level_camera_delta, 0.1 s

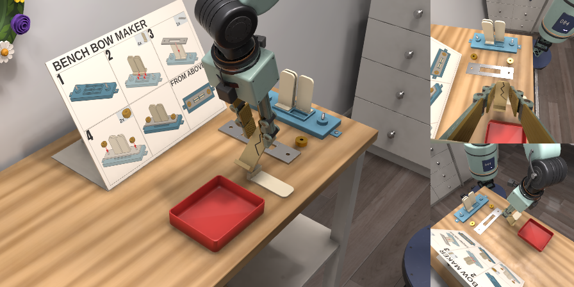R 101 769 1078, 23 93 30, 76 1 -64, 41. Base. Camera 881, 1 60 80, 100 -1 0

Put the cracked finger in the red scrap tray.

R484501468482501514490 B500500500
